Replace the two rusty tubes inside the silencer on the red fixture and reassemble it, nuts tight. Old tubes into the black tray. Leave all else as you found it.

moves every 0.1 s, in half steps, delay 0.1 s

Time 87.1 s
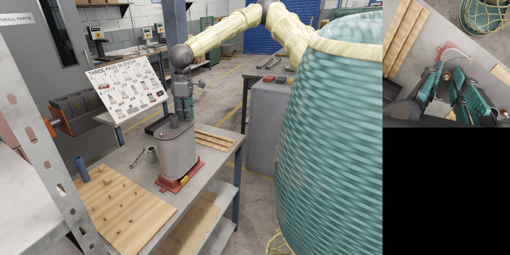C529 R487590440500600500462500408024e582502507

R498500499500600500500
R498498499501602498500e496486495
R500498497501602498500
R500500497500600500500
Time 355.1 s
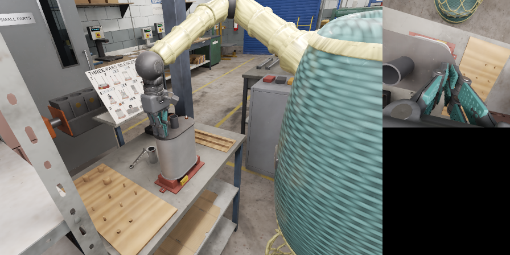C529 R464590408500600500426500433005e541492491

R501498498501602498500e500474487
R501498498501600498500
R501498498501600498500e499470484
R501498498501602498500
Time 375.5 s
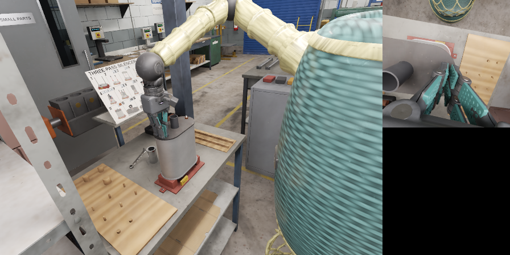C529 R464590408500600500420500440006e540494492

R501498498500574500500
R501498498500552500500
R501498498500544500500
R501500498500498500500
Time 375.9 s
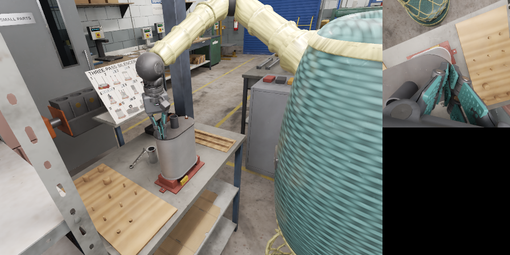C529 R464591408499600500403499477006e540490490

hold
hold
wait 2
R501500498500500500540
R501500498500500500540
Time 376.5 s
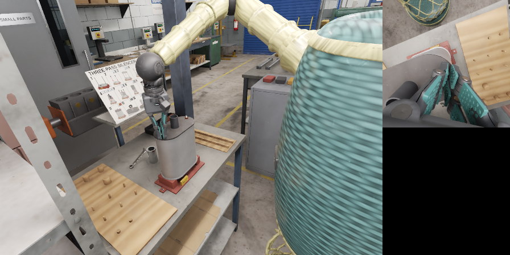C529 R464590408499600500405499470006e540490490

R501500498500500500540
R498498499500500500540
R498498499500500500518
hold
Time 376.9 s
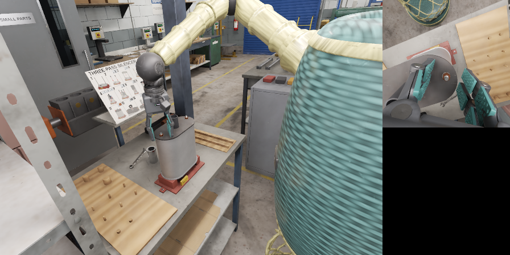C529 R464590408499600500405499470062e540490490

hold
R500482500e508500503
R500458500e516492502
R489452504500512500500
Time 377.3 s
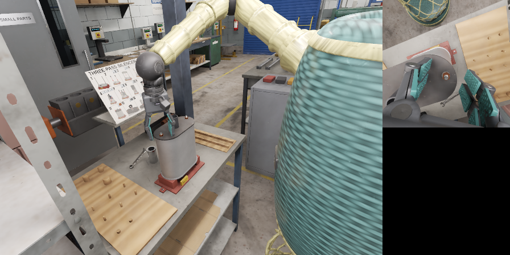C529 R464588408499600500405499470065e542490491

R473464509500528500500
R449484521501552498500
R428502536501574498500e475490483
R424516548498590499500e472498487
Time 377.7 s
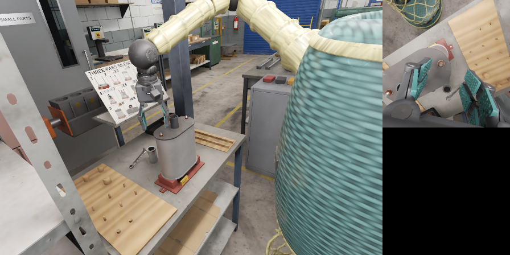C529 R456581412500600500400500500065e540486487

R429528557500600500500e474498485
R441534561502604501500e478496486
R453540562502606501500e483498490
R463544565500606500500e488500493
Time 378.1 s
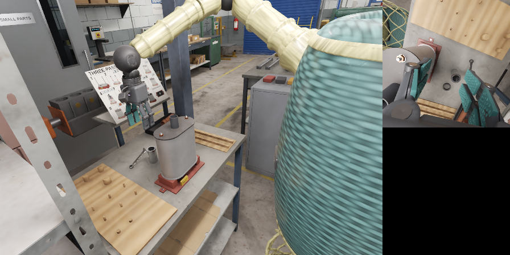C529 R443587423500600500421500561065e535486485

R475550569500606500500e494500495
R490556573502604501500e500500500
R504560574503604500500e505502504
R522564577503602500500e513504510
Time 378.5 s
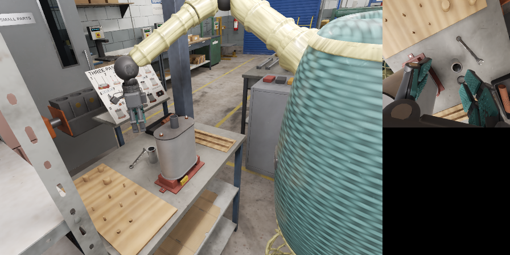C529 R437598438500600499490501600065e534486484

R536570582502598501500e521506516
R548576582500568500500e529516525
R559580575500526500500e535530534
R560582563e533536535
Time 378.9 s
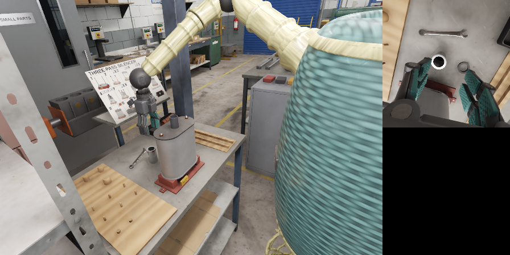C529 R445613456500600499555500583065e538488488

R555584549e524538531
R540576530e507536520
R520562513e490528507
R506538502e484518501
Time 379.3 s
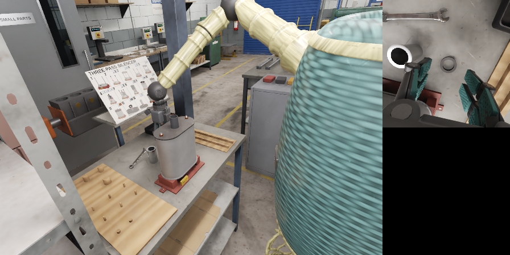C529 R456632467500600499557501582065e543497495

R501514498
hold
hold
R500514497500502500500
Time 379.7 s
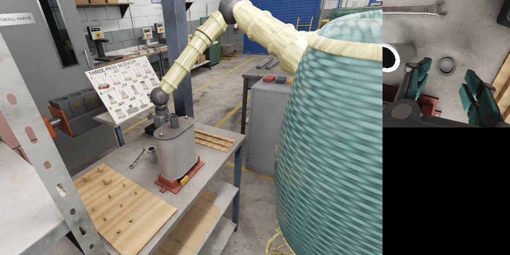C529 R457637468500600500557500582065e542499495

R498532499
R500544500e477522498
R498546499502500501500e478522499
R501544498e478522499
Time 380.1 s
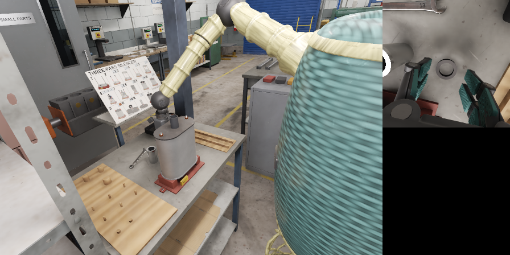C529 R457643468500600499557500582065e538502495

R500532497e486516499
R501518498
hold
hold
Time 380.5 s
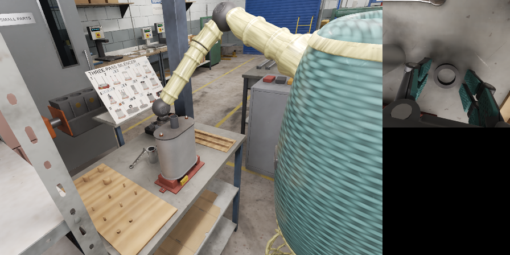C529 R457651468500600500557500582065e535506494

hold
R498498499500500500476
hold
hold
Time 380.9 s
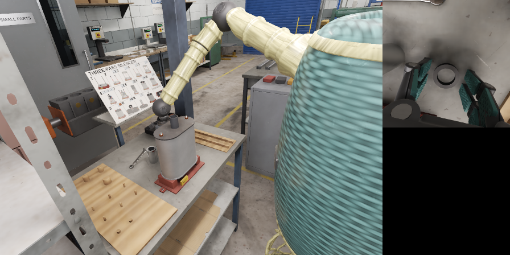C529 R457650468500600500557500582053e535506494

R501500498
R501496498
R501470498500500500495
R500440497e527468501
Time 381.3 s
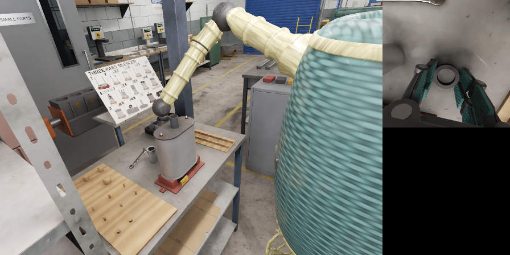C529 R457649468500600500557500582044e536504494

R501408496e542454501
R503386492e550448500
R505374484e555440497
R507374478e553442493
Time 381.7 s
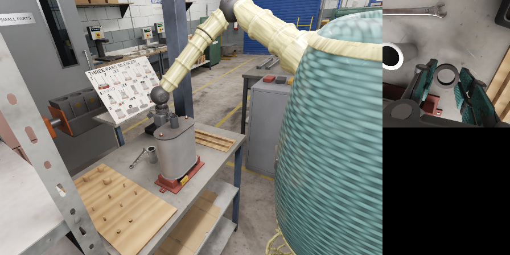C529 R457632467499600500557500582044e544496495

R510374470e551442489
R515376461e549444485
R521382448e546446482
R525390437e541448479
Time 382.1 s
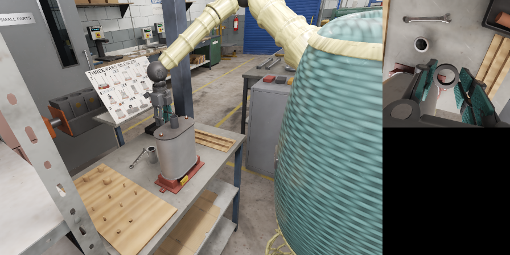C529 R460604461499600500557501582044e556483492

R530398425e534448475
R534408415e529448472
R537422405e521450468
R540438400e513456467
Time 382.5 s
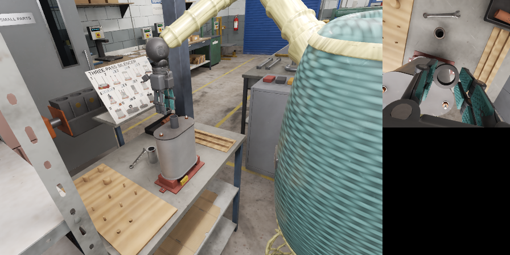C529 R467580443499600501557500582044e566468485

R536462409e502464471
R530488427e491474476
R518516456e485490486
R507532480e480504497
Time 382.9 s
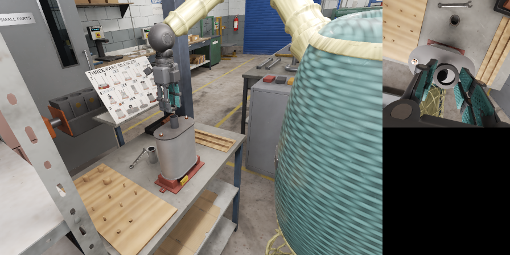C529 R475573425499600501557500582044e565462480

R502524494e486508502
Re494504501
hold
hold
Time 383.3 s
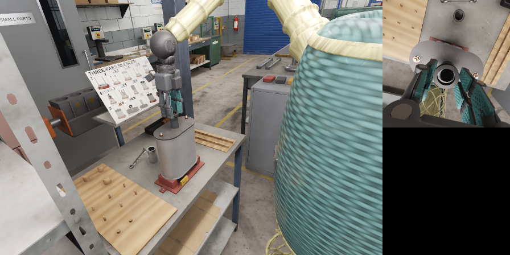C529 R475578424500600500557500582044e564463480

hold
hold
hold
hold
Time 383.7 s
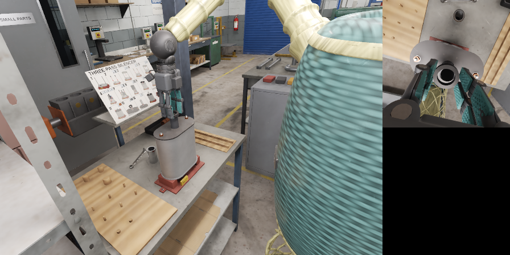C529 R475577424500600500557500582044e564463480

R500500500
R502502501
R503506502
R502508501
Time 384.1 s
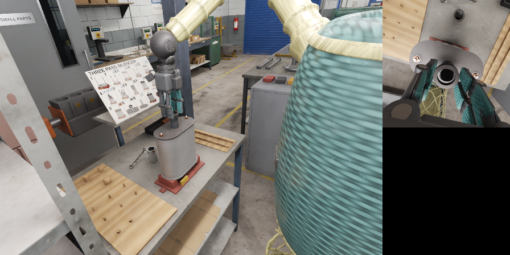C529 R475578424500600500557500582044e564463480

R500510500
R498510499
R500510497
R501508498
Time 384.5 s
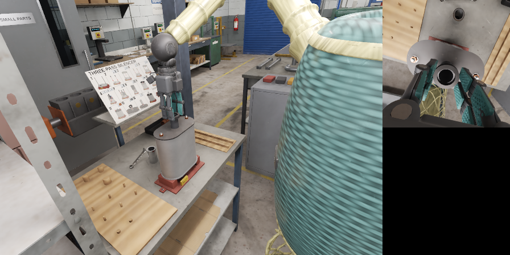C529 R475580424500600500557500582044e563463480

R500508500
R500510500
R500510500
R500510500e494506501
